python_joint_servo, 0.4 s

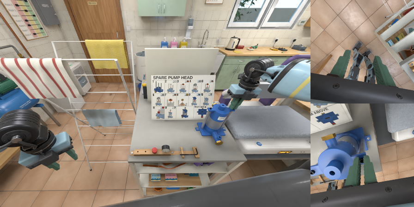R joints 110 69 -99 88 -86 91 29, 455 -480 196, 0 0 -100, -18 -98 0, 8. L joints 82 70 -76 133 -96 92 -90, 319 297 141, 1 -1 -100, 48 -88 1, 48. Torso joints 512. Base. Head -8 40. Camera 103 -13 567, 76 -11 -64, -15 -99 0
right.servo_j([1.913, 1.205, -1.733, 1.540, -1.502, 1.585, 0.510])
right.gripper.move(0.008)
left.servo_j([1.426, 1.224, -1.326, 2.315, -1.671, 1.603, -1.565])
left.gripper.move(0.048)
torso.move(0.512)
base.move(0.000, 0.000, 0.000)
head.move(-0.148, 0.699)

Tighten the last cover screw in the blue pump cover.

right.servo_j([1.927, 1.205, -1.747, 1.546, -1.500, 1.582, 1.439])
right.gripper.move(0.000)
left.servo_j([1.427, 1.225, -1.325, 2.316, -1.670, 1.603, -1.566])
